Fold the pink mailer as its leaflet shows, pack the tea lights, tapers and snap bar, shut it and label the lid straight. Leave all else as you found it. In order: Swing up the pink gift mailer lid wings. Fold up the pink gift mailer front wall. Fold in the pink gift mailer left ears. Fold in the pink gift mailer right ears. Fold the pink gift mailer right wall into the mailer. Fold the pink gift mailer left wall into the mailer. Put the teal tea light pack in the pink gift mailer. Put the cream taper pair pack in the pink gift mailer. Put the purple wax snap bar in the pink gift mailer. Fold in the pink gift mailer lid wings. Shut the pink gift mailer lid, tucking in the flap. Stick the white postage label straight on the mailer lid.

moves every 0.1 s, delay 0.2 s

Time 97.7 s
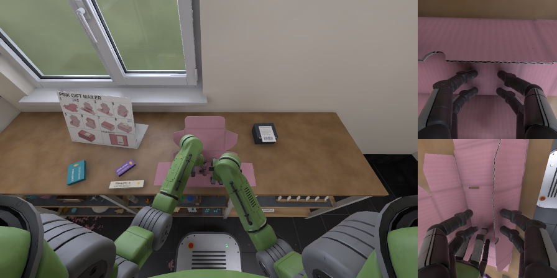C555 R510686329487593533494533406050t518465647i518531646m482534647r482466647e551645242 L484699343501600509400501501034t519525646i518475646m482475647r482525647e459635264 E500554

R502513488486499497500i500506500 Li500495502
R504512498480499495500i500504500
R505509504476498494500i500501500
R505509505475498494500
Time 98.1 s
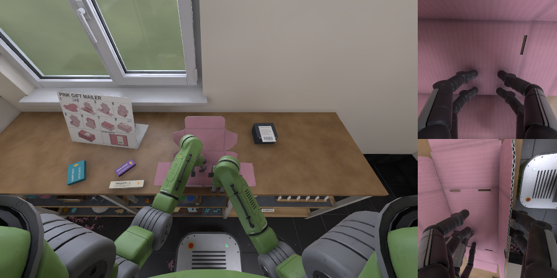C555 R511689322490598520496519402064t518460647i518540646m482541647r482460646e552645241 L484699343501600509400500501034t519525646i518475646m482475647r482525647e459635265 E500554

R505509505475498494500m500499500
R505510505477498495500
R504511504485499496500
R502513501i500499501
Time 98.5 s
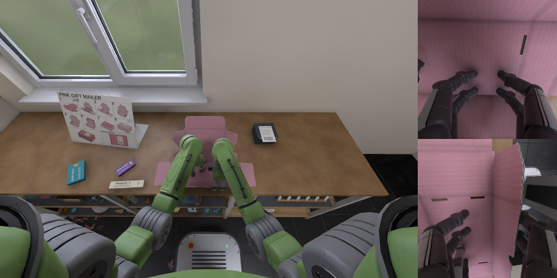C555 R513693322498599485499485401065t518460647i518541646m482541647r482460646e544641259 L484699343501600509400500502034t519525646i518475646m482475647r482525647e459635264 E500554

R500515500m500498500
R500515500 Lt499500501i500496503
R500514498t500497500
Rt500495501i500499500r500495501
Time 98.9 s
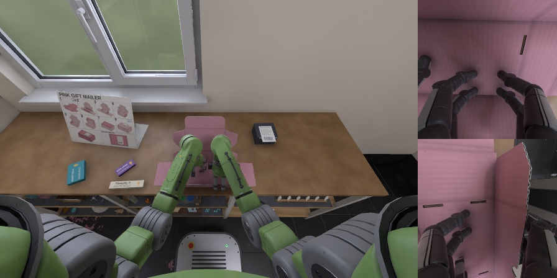C555 R514697323500597477499477403062t518463646i518541647m482541647r482463646e542639266 L484699343501600509400500501034t519525646i518475646m482475647r482525647e459636265 E500554

Rt500493502i500499500r500494502
Rr500493502
Rt500491502r500492502 L498508497499501500500
Rr500491502 L494492491498503499500
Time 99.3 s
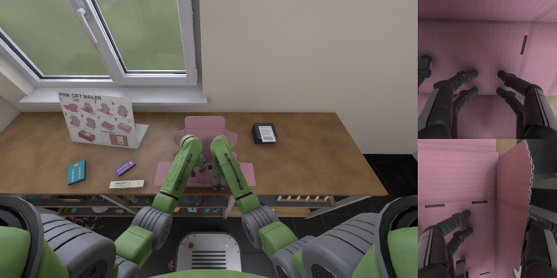C555 R514698324500598480499480402060t519464645i518541647m482540647r482464645e542640266 L484699343501600510400500501034t518525647i518475647m482475647r482525647e459636265 E500554

Rt500490502r500490502 L490474485497507498500i500495502
Rt500488502r500488502 L488465485498519498500t501500500i500499500
Rt500486502r500486502 L487471484498531499500i500503498
Rt500486502r500486502 L487478485498538500500
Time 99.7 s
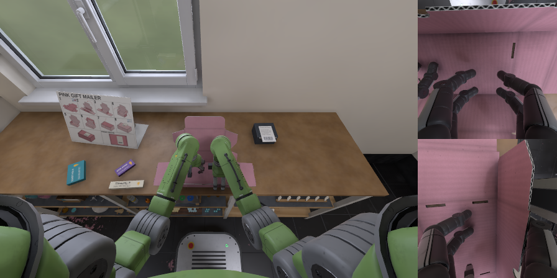C555 R514697323500598480499480402059t519465646i518540647m482540647r482465645e542640265 L481692338503600507400503508037t518525647i518471649m482475647r482525647e458635262 E500554

Rt500485502m500501500r500485502 L487481487499539501500
Rr500485502 L487482487499540501500
Rt500484501r500484502 L485484486499539501500
Rr500483502 L479489485500539501500
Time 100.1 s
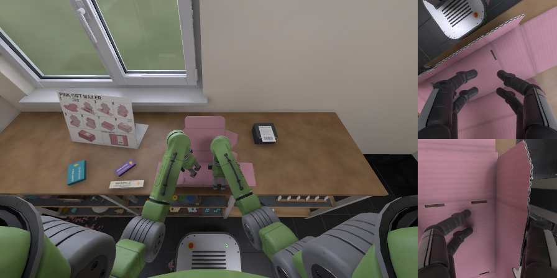C555 R514697324500598480498480402061t519463646i518540647m482540647r482463646e542640265 L476682332506600503418503557034t519525647i518474647m482475647r482525647e455633258 E500554

Rt500483501 L473495484501539500500
Rr500482501 L467500482501539500500
Rt500482501r500482501 L464503481501537500500
Rr500481501 L460509480501530498500
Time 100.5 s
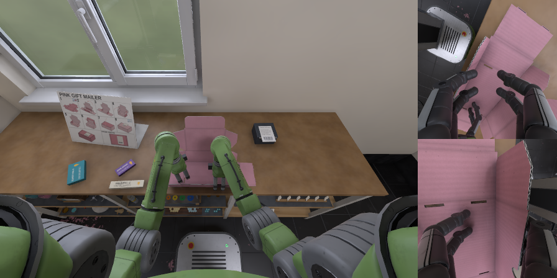C555 R514697323500598480498480402062t519462646i518540647m482541647r482463646e542640265 L467678325506600501461501592034t519525647i518475647m482475647r482525647e453634252 E500554

Rt499482500 L460515483501522496500
Rr500480501 L471530490501512496500
L485542500500505496500
Rr500480501 L496535516
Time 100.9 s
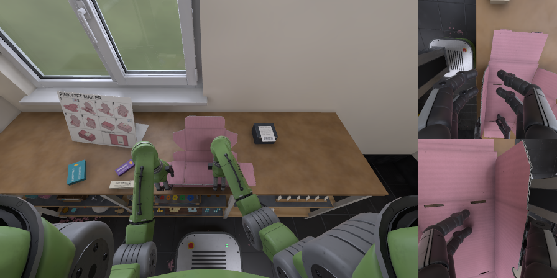C555 R514697324500598480498480402063t518461647i518540647m482541647r482462646e542640266 L452682317511599501499499600034t519525647i518474647m482475647r482525647e452637244 E500554

Rt500484500r500480500 L502518531
Rt500485500r500479500 L511506537
L518502535
Rt500486500r500479500 L527501526501499499500
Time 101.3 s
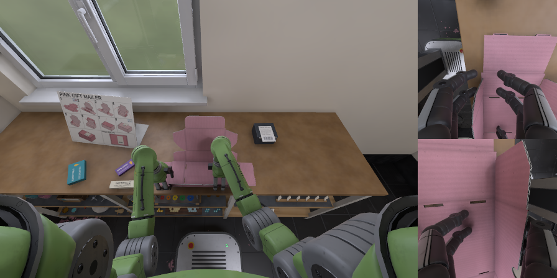C555 R514697323500598480498480402065t518459646i518540647m482541647r482462647e542640265 L450694324514599500502500600034t519525647i518474647m482474647r482525647e452641247 E500554

Rt500497501i500495500m500495500r500498501 L533502517501499498500
Rt500504500i500490499m500489499r500508500 L537504507500499496500m500502499
Rt500508500i500486498m500486498r500514499 L537504502500500495500
Rt500504500i500493499m500493499r500509499 L538504498500500494500m500502500
